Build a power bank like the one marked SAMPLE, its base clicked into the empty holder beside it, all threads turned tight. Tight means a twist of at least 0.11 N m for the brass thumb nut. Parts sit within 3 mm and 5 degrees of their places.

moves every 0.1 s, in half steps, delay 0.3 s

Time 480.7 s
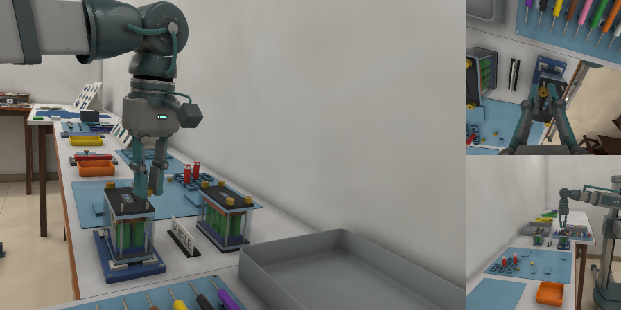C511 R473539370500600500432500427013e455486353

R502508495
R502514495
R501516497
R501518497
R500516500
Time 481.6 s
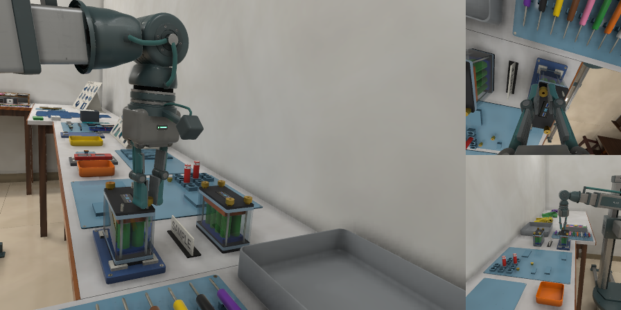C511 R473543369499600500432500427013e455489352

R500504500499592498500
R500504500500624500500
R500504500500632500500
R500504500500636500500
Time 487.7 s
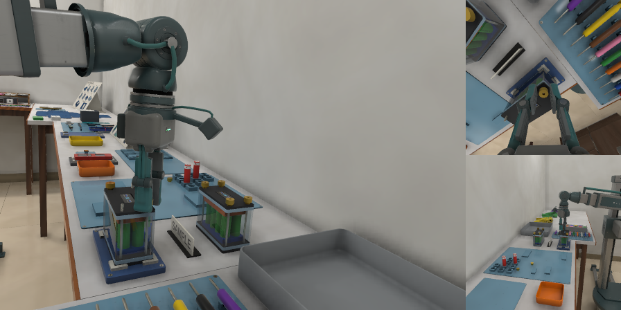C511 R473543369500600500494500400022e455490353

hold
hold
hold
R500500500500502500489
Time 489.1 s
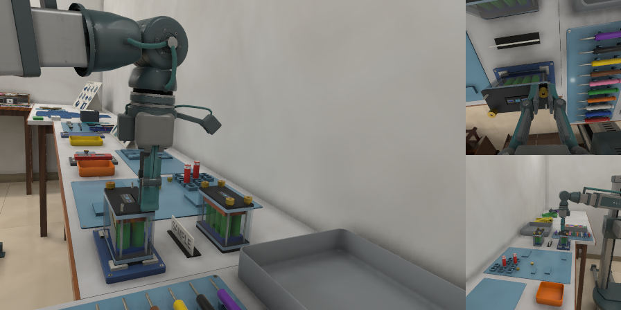C511 R473543369500600500541500409014e455489353

R500500500500632500500
R498500501500634500500
R498500501500634500500
R498500501500634500500
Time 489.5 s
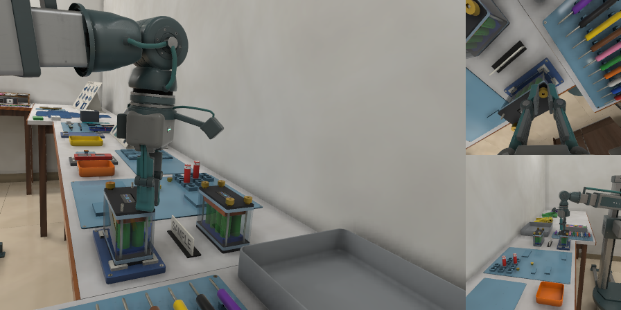C511 R473543369500600500481500402014e455490352

R500500500500634500500
R501500502500634500500
R501500502500634500500
R501500502500632500500
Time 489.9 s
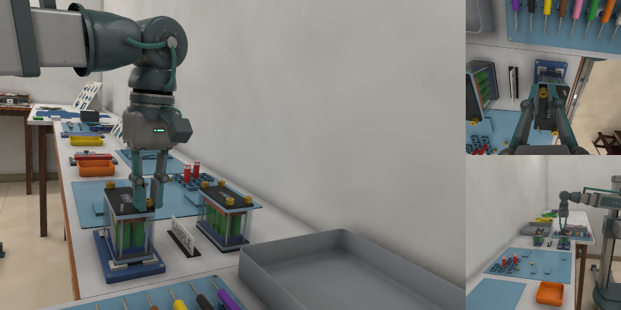C511 R473543369500600500416500446014e455490352

R501500502500632500500
R501500502500634500500
R501500502500634500500
R501500502500634500500
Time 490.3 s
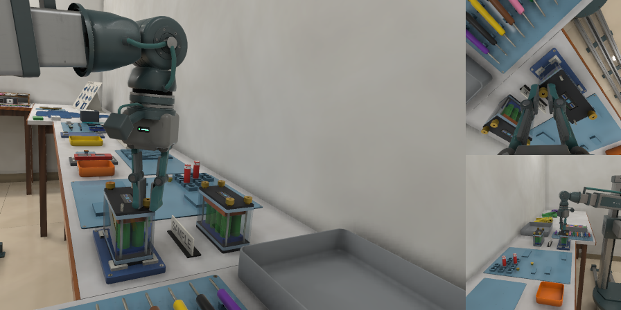C511 R473543369500600500403500524014e455490352

R501500502500634500500
R501500502500634500500
R501500502500634500500
R501500502500634500500
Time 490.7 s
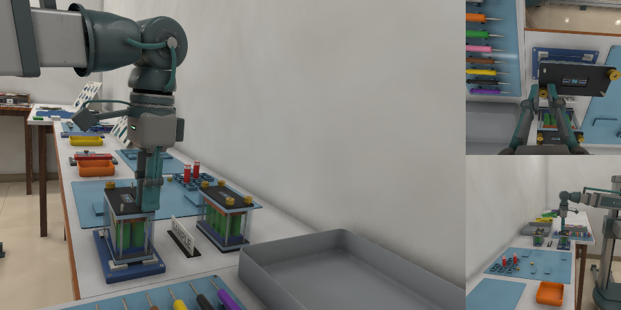C511 R473543369500600500451500587014e455490353

R500500500500634500500
R500498500500632500500
R500498500500632500500
R500498500500634500500
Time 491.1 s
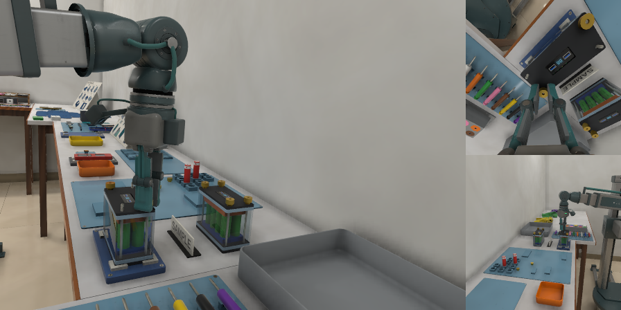C511 R473543369500600500530500595014e455490353

R500498500499634498500
R500498500499634498500
R500498500500634500500
R500498500500626500500
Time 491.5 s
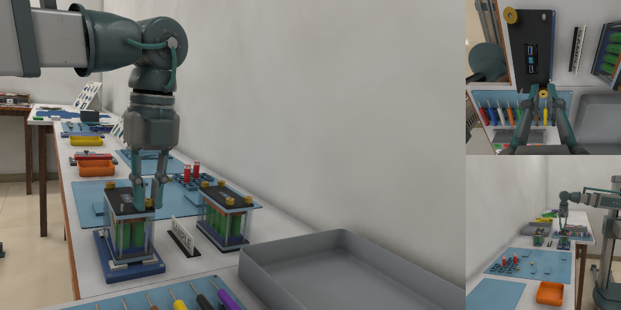C511 R473543369500600500590500544014e455490352

R500498500500588500500
R500498500500546500500
hold
hold
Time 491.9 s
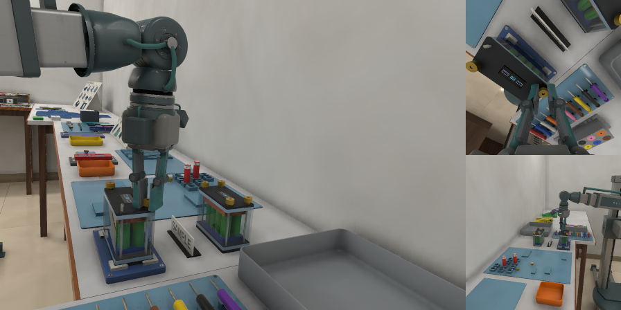C511 R473543369500600500594500466014e455490353

hold
hold
hold
hold
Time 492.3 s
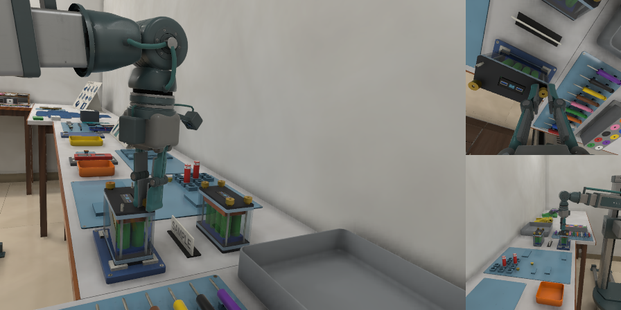C511 R473543369500600500585500448014e455490353

hold
hold
R500496500500500500510
R500496500500500500508
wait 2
R500502500500474500500
R500500500500432500500
R500500500500394500500
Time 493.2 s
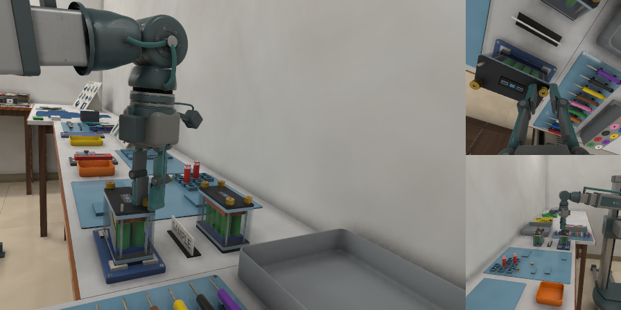C511 R473543369500600500585500448022e455489353

R500500500500374500500
R500500500500368500500
R500500500500366500500
R500500500500366500500
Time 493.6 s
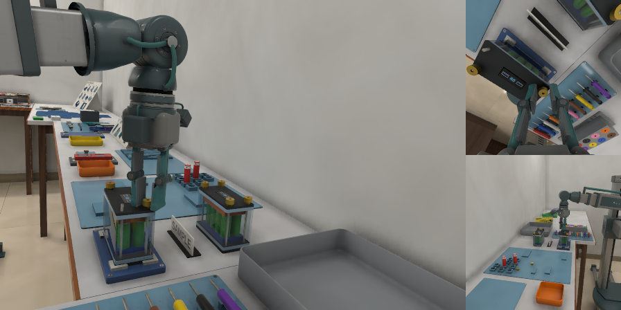C511 R473543369500600500598500478022e455489353

R500500500500366500500
R500500500500366500500
R500500500500366500500
R500500500500366500500
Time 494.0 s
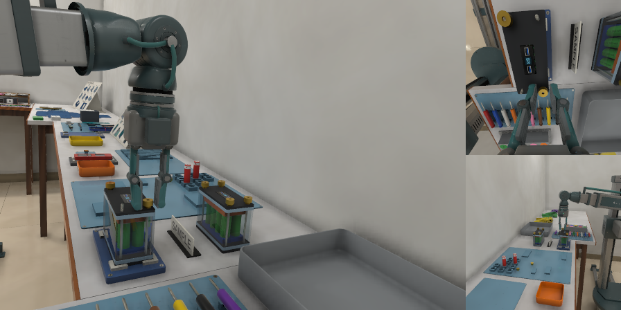C511 R473543369500600500583500556022e455489353

R500500500500366500500
R500500500500368500500
R500500500500368500500
R500500500500366500500
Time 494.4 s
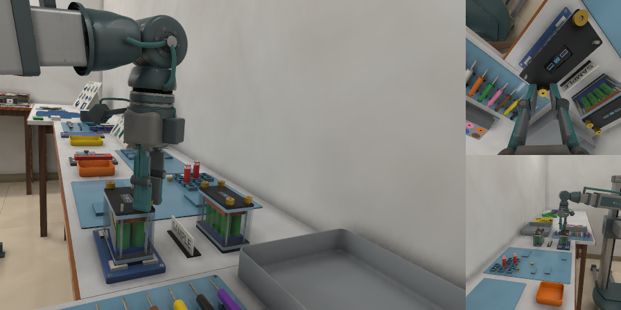C511 R473543369500600500516500599022e455489352

R500500500500366500500
R500500500500366500500
R500500500500366500500
R500500500500366500500
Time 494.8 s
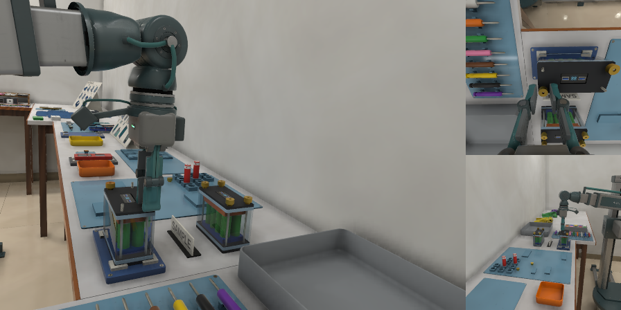C511 R473543369500600500440500580022e455489352

R500500500500366500500
R500500500500366500500
R500500500499366498500
R500500500499366498500
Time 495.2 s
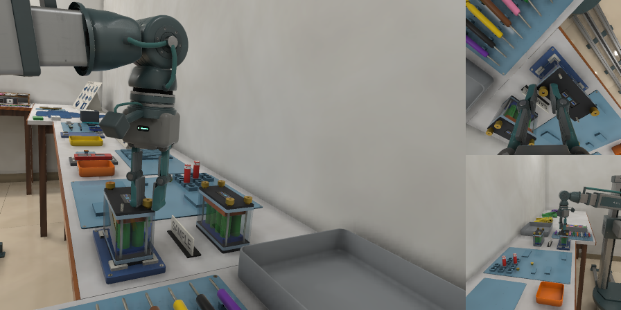C511 R473543369500600500401500511022e455489352

R500500500500368500500
R500500500500368500500
R500500500500366500500
R498500501500366500500
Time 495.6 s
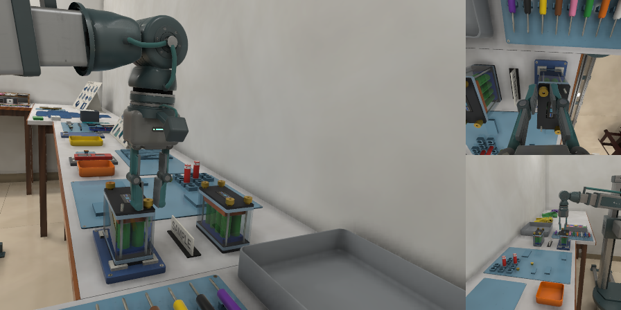C511 R473543369500600500424500435022e455489353

R498500501500366500500
R500500500500390500500
R500500500500434500500
hold
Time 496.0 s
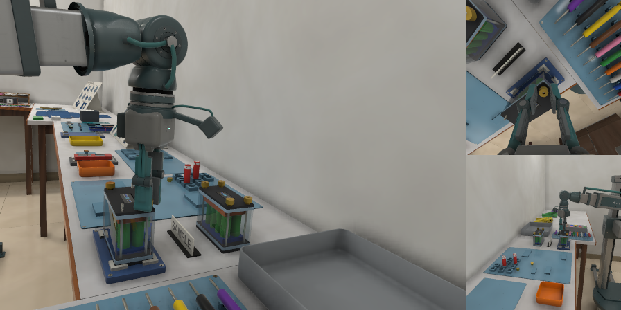C511 R473543369500600500495500400022e454489353

hold
hold
hold
hold
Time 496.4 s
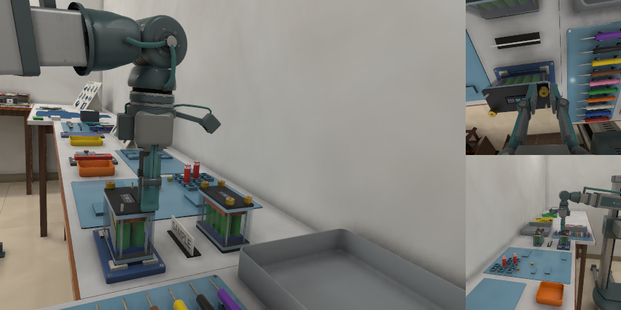C511 R473543369500600500543500409022e454489353

hold
R500502500
hold
hold
hold
R500500500500500500489
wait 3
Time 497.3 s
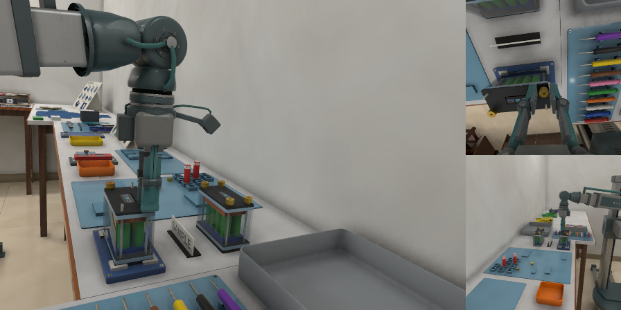C511 R473543369500600500543500410022e454489353

hold
hold
R500500500500506500495
R500500500500544500500
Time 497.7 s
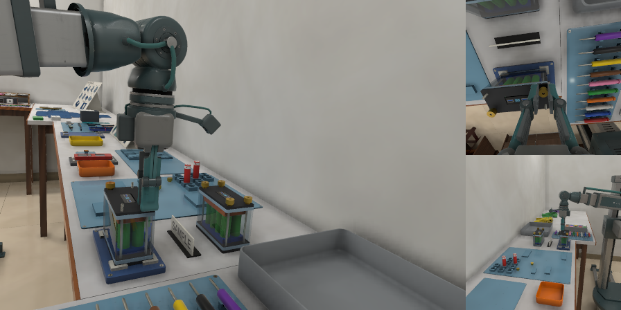C511 R473543369500600500543500410015e454490353

R500500500500588500500
R500500500500618500500
R500500500500630500500
R500500500500632500500
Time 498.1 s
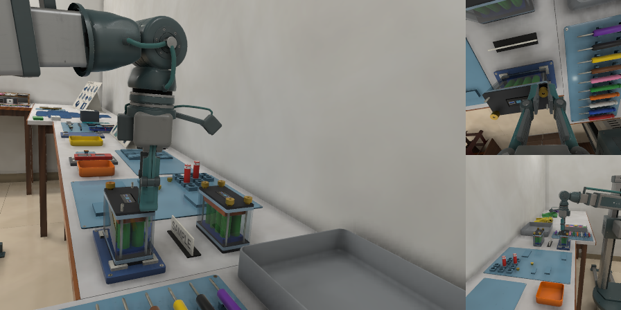C511 R473543369500600500529500404014e454489353

R500500500500634500500
R500500500500634500500
R500500500500634500500
R500500500500634500500
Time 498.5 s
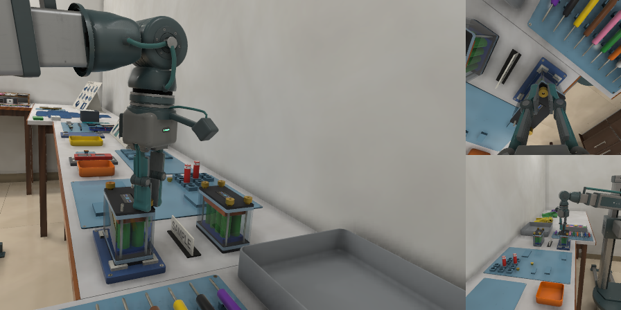C511 R473543369500600500454500411014e455490353

R500500500500634500500
R500500500500634500500
R500500500500632500500
R500500500500632500500
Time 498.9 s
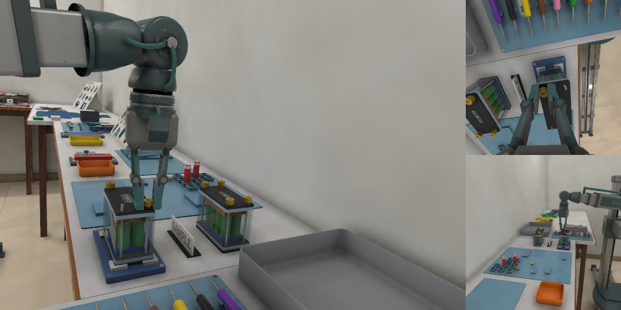C511 R473543369500600500404500473014e455490353

R500500500500634500500
R500500500500634500500
R500500500500634500500
R500500500500634500500
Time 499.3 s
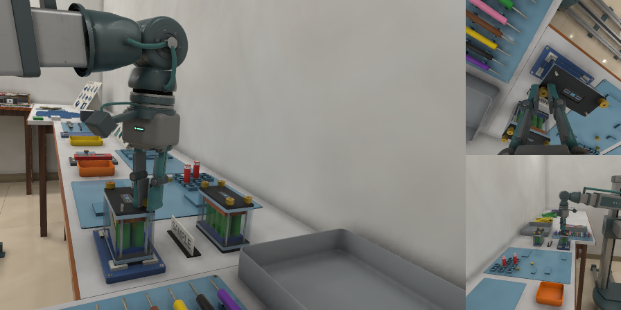C511 R473543369500600500414500551014e455490352

R500500500500634500500
R500500500500634500500
R500500500500632500500
R500500500500632500500
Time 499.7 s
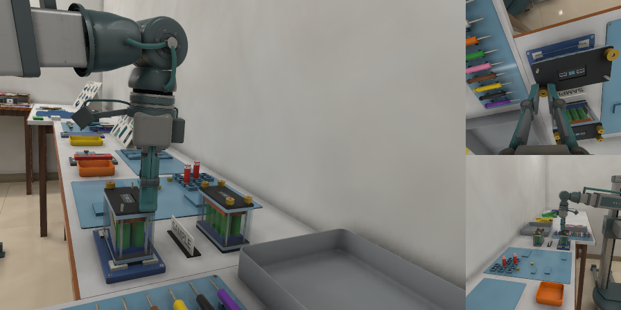C511 R473543369500600500479500598014e455490352

R500500500500634500500
R500500500500634500500
R500500500500634500500
R500498500500634500500
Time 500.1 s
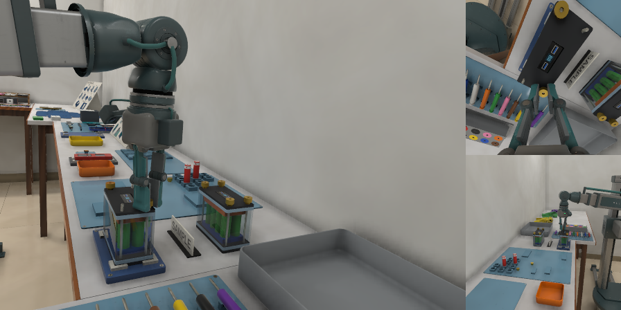C511 R473543369500600500556500583014e455490352

R500498500500634500500
R500498500500634500500
R500498500500626500500
R500498500500588500500
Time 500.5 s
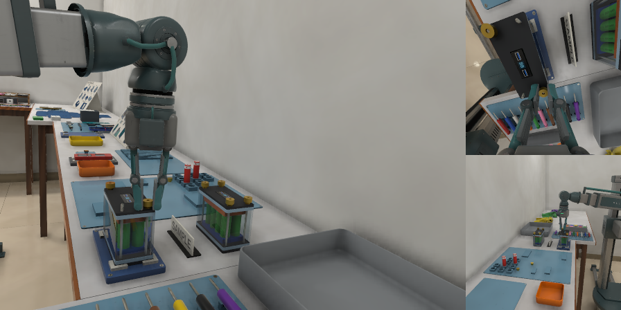C511 R473543369500600500599500516014e455490352

hold
R500498500500514500500
hold
hold
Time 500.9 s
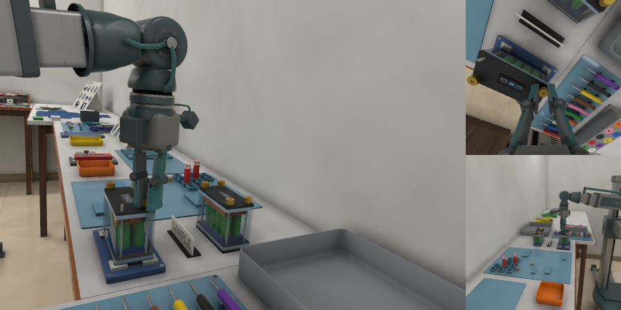C511 R473543369500600500588500452014e454490352

R500498500500500500510
R500498500500500500508
hold
hold
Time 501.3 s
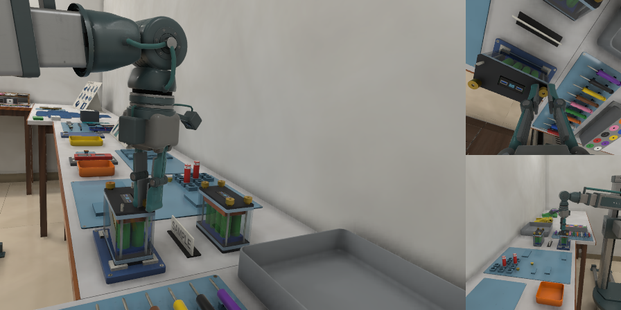C511 R473543369500600500586500449014e454490352

R500502500500492500500
R500502500500454500500
R500500500500412500500
R500500500500382500500
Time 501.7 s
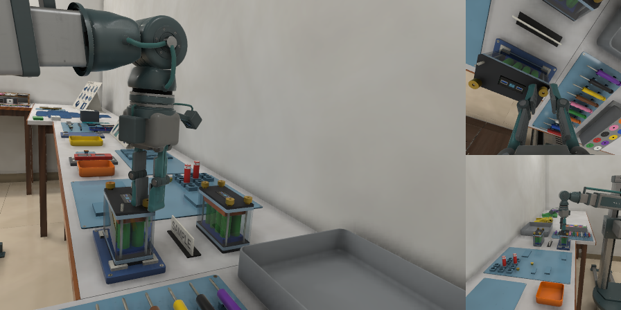C511 R473543369500600500586500449022e454489352

R500500500500370500500
R500500500500368500500
R500500500500368500500
R500500500500368500500
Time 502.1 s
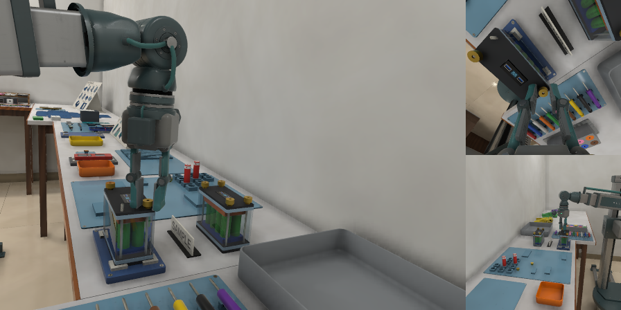C511 R473543369500600500600500499022e454490352

R500500500500366500500
R500500500500366500500
R500500500500366500500
R500500500500366500500
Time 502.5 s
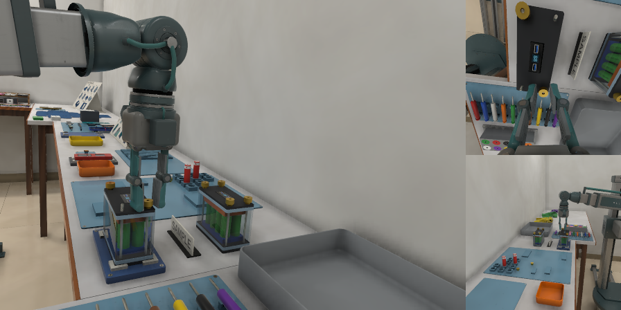C511 R473543369500600500562500578022e455490352

R500500500500366500500
R500500500500368500500
R500500500500368500500
R500500500500368500500
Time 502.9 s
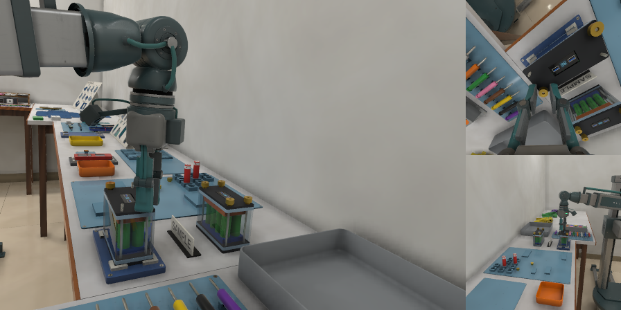C511 R473543369500600500496500600022e455490352

R500500500500366500500
R500500500500366500500
R500500500500366500500
R500500500500366500500
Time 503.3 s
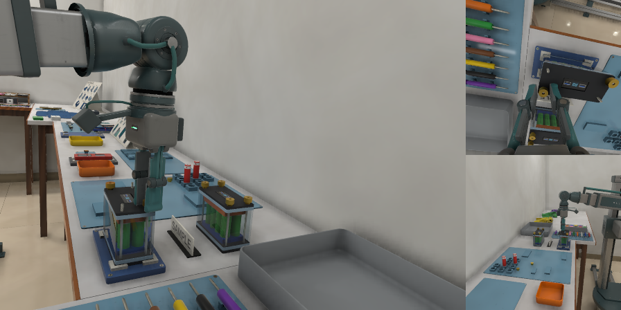C511 R473543369500600500425500566022e455490352

R500500500500368500500
R500500500500368500500
R500500500500368500500
R500500500500366500500
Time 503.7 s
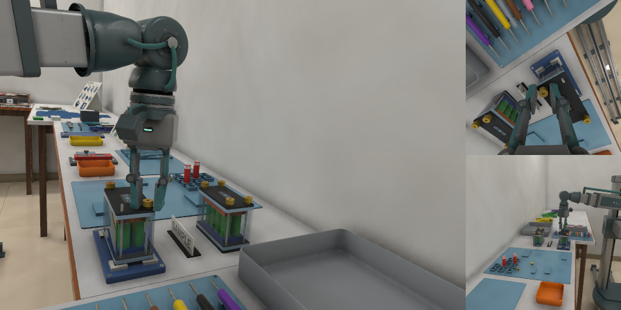C511 R473543369500600500400500490022e455490352

R500500500502366499500
R500500500502366499500
R500500500500366500500
R500500500500366500500
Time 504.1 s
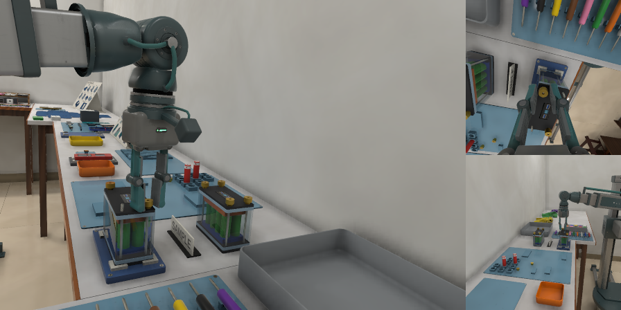C511 R473543369500600500438500421022e455490353

R500500500500374500500
R500500500500412500500
hold
R500500500500486500500
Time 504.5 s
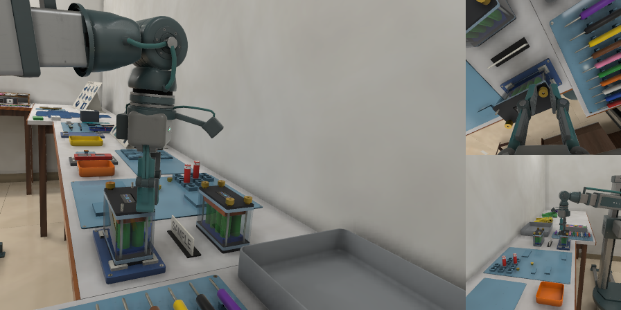C511 R473543369500600500515500401022e455490352

hold
hold
R500500500500500500489
hold
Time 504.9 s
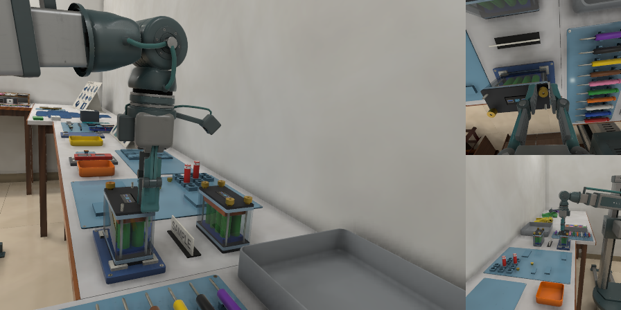C511 R473543369500600500542500409022e455490352

hold
hold
hold
hold
R500500500500508500495
